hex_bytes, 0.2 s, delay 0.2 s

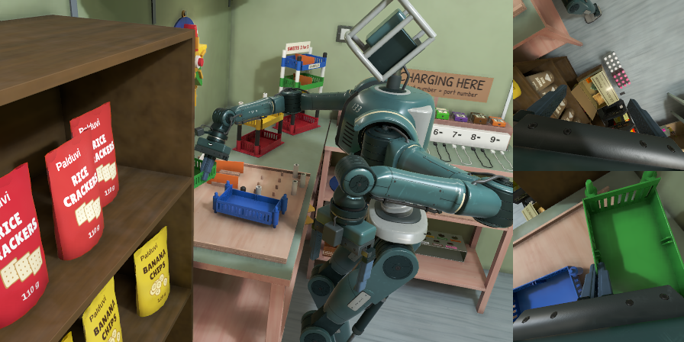R -134 639 1304, -27 86 -43, -86 -1 52, 2. L 198 536 710, -1 100 1, 64 1 -77, 110. Base. Camera 1580, 3 42 91, 100 -7 0

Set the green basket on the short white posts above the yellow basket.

78484A6C171D7F39A5FFF800800800800800800000800800800
